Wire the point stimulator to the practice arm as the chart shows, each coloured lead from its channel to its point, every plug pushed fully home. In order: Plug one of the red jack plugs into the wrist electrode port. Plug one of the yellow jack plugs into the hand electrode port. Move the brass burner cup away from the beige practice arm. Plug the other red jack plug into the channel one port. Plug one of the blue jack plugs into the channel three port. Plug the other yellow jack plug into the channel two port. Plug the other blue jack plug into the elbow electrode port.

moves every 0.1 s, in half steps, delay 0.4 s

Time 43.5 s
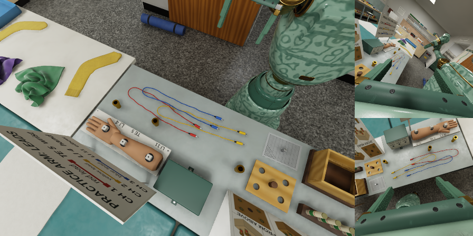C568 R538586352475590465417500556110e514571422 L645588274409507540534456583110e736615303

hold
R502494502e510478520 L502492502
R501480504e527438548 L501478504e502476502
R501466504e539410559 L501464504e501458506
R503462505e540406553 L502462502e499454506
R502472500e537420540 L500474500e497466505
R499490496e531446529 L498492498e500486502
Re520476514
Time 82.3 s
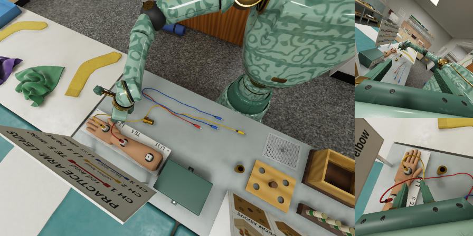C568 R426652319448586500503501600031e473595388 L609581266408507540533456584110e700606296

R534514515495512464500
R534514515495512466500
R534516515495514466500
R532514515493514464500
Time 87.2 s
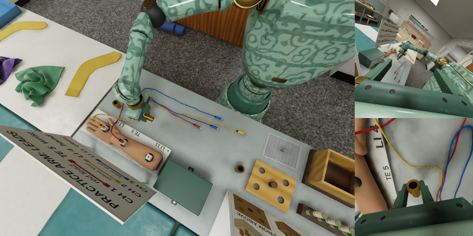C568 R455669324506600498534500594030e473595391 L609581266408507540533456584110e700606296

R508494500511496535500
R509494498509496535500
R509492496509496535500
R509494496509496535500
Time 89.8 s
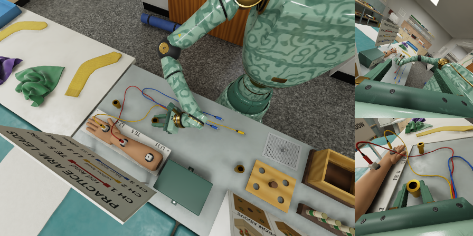C568 R463674321414547519521500598030e486619371 L609581266408507540533456584110e700606296

hold
R502508502498500498525
hold
R498502502
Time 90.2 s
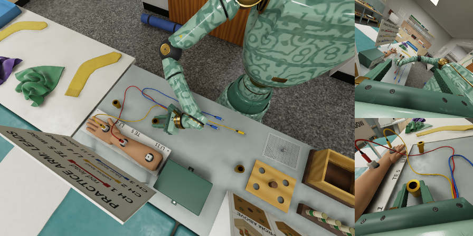C568 R463676321413546519521500598030e487620371 L609581266408507540533456584110e700605297

hold
hold
hold
hold
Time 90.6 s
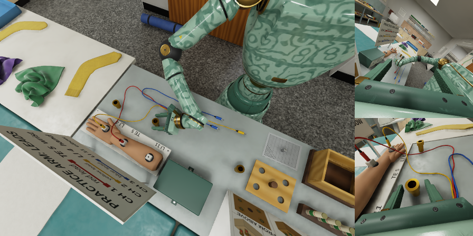C568 R463677321414547519521500598055e487620371 L609581266408507540533456584110e700606296

R508488500e497494495
R517474497
R527458495
R533452497500500498500
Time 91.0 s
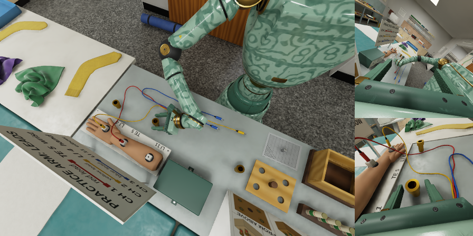C568 R463677321414547519521500598055e487620371 L609581266408507540533456584110e700606296

R539454498498502489500e493486494
R541462498494506478500e479456483
R536474501494508470500e474448489
R529486508493508466500e477458503
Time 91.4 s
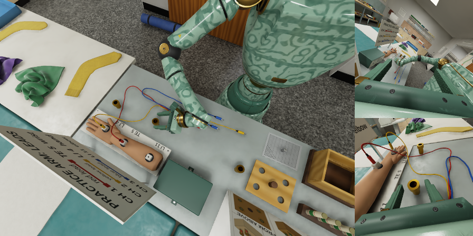C568 R467670320414548518521500598055e486619371 L609581266408507540533456584110e700606296

R527494509491508465500e482470517
R527494508491508465500e485478522
R529494506491508465500
R529496506491508465500
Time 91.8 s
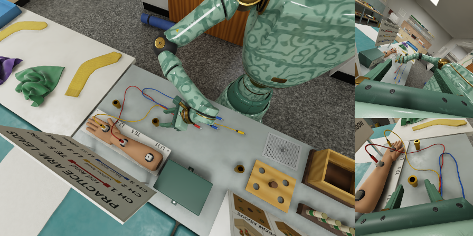C568 R475664320424562519525501597055e483612369 L609581266408507540533456584110e700606296

R528498504489506465500
R526498503487506465477
R525498505487506465500
R528498504488506467500
